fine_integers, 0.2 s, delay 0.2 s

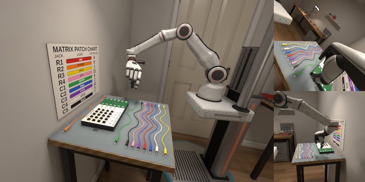R 609 1 136, 5 31 -95, -31 91 28, 46, tips 21 20 176, 21 113 178, 9 62 106, -14 57 94, -30 56 85. Base. Camera 587 861 413, 0 -94 -34, -100 -3 9
60932,129,13645,-4673,29750,4580,4597,2148,2004,17641,2110,11280,17796,908,6180,10564,-1443,5698,9417,-3043,5565,8467,0,0,0

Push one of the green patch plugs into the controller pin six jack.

60197,-35,11547,-10139,30301,2303,4599,2145,1977,17685,2090,11313,17796,907,6182,10577,-1453,5701,9428,-2950,5558,8410,2,10,1
